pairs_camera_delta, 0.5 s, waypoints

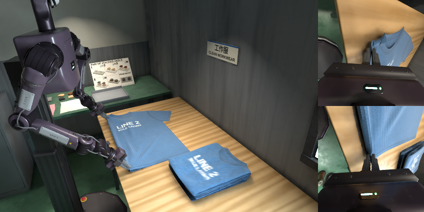R -168 328 1198, 58 61 54, 72 -69 0, 3. L -403 90 1717, 58 60 55, 72 -70 1, 5. Base. Camera 842, -6 -90 -44

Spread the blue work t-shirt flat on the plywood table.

R: position x=+1 y=+0 z=-1 rotation rx=-0.1 ry=+0.0 rz=+0.0 grip=+21 | L: position x=+1 y=+0 z=+1 rotation rx=-0.4 ry=+0.2 rz=-0.3 grip=+19
